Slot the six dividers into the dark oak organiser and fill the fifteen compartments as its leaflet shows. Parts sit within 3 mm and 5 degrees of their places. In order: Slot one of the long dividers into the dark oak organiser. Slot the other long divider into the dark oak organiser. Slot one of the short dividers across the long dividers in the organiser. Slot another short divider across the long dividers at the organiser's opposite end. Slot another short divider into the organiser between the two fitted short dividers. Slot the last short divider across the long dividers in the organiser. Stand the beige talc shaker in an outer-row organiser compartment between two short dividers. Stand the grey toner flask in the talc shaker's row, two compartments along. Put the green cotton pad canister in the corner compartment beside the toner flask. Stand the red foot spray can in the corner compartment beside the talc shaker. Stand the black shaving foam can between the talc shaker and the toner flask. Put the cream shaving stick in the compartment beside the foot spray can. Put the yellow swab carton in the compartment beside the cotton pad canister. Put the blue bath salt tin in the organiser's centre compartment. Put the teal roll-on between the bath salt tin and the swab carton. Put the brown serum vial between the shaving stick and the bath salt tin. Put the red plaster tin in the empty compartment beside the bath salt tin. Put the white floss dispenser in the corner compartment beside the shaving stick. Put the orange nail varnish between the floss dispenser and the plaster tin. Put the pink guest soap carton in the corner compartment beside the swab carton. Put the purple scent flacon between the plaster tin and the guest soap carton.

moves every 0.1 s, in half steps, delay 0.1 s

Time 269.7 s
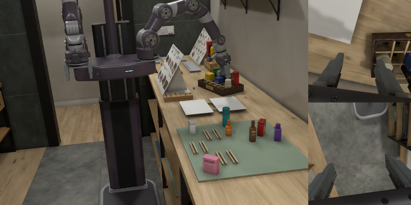C520 R406598622500600501599500512094e395494671 L601637726521598506481498598060e547527709

L492492390496520503500
L490492390496520503500
L486494391498520502500
L484494391499522504500
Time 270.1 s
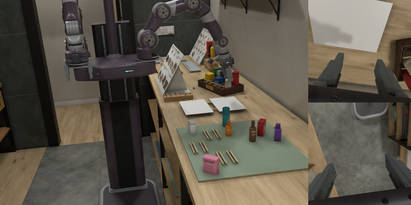C520 R406598622500600501599500512094e395494671 L600636703520598502496499600060e547524697

L482494391499522504500
L482492391498520502500
L478494392498520502500
L474494393498520502500
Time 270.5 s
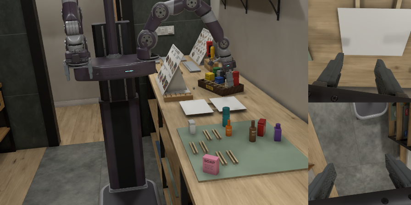C520 R406598622500600501599500512094e395494671 L597635681518598499511499599060e545523684

L470494395498520502500
L470492395499520504500
L468492396499518504500
L466494396498518502500
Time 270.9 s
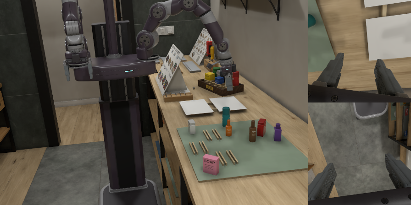C520 R406598622500600501599500512094e395494671 L591634658515599497525499597060e542522672

L463494397498518502500
L461494397500516502500
L462500405500514502500
L464510415498512502500
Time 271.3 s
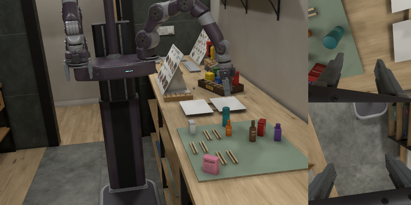C520 R406598622500600501599500512094e395494671 L584633637514599497536498593060e538524660

L474520439498508502500
L484524464498506500500
L489516486
hold
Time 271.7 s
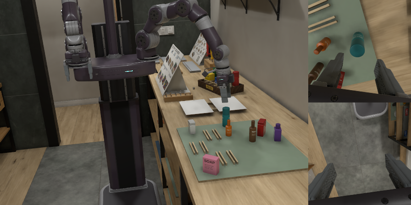C520 R406598621500600501599500512094e395494671 L579638625512599496541499591060e537528654

L496498501
hold
L498498500
hold
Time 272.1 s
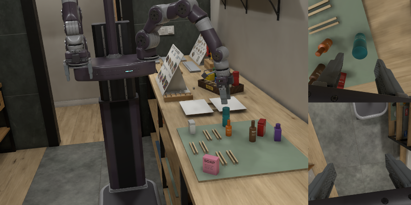C520 R406598621500600501599500512094e395494671 L579638625512599495541499591060e537528654

L498498502
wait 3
L498508502
L498520502
L498528502500500502500
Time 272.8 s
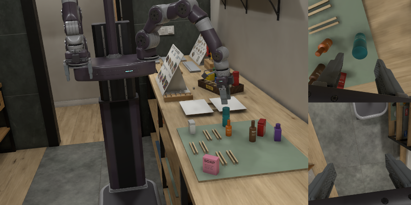C520 R406598622500600501599500512094e395494671 L579640625512599495541499591060e538529654

L498530502
L498526500
L496524501
L496516503
